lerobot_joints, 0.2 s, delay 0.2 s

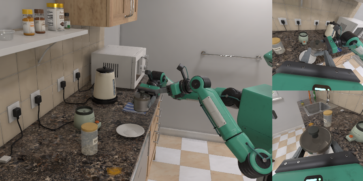R joints 22 77 3 115 -90 56 -3, 589 -426 162, 78 42 -47, 48 -88 1, 79. L joints 79 -13 -49 85 -124 63 12, 552 -324 261, 28 -89 -37, -95 -31 0, 46. Torso joints 515. Camera 1306 570 649, -53 -78 -32, -83 55 5
{"right_j1.pos": 22.0, "right_j2.pos": 76.8, "right_j3.pos": 2.9, "right_j4.pos": 114.8, "right_j5.pos": -89.6, "right_j6.pos": 55.7, "right_j7.pos": -2.6, "right_grip.pos": 72, "left_j1.pos": 78.8, "left_j2.pos": -12.9, "left_j3.pos": -49.2, "left_j4.pos": 84.7, "left_j5.pos": -124.0, "left_j6.pos": 63.4, "left_j7.pos": 12.0, "left_grip.pos": 42, "t1.pos": 514.8}

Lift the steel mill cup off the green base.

{"right_j1.pos": 19.5, "right_j2.pos": 76.9, "right_j3.pos": 5.6, "right_j4.pos": 115.9, "right_j5.pos": -88.6, "right_j6.pos": 55.9, "right_j7.pos": -3.1, "right_grip.pos": 63, "left_j1.pos": 80.1, "left_j2.pos": -14.7, "left_j3.pos": -53.9, "left_j4.pos": 79.3, "left_j5.pos": -123.5, "left_j6.pos": 57.1, "left_j7.pos": 12.2, "left_grip.pos": 42, "t1.pos": 515.7}
